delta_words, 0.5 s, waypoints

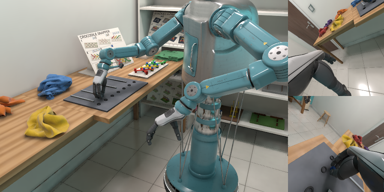R -229 533 1193, 0 100 0, -43 0 -90, 7, tips 15 36 124, 24 58 126, 7 58 125. L 77 542 801, 0 100 0, 99 0 14, 96, tips 15 12 123, 21 -106 124, 4 -106 125. Base. Camera 569, 0 41 91, 100 0 0

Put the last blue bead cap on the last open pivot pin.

R left 5 up 42 away 77 tipaway 0 close 7t501508498i499495498m500496499 L right 0 B500500500
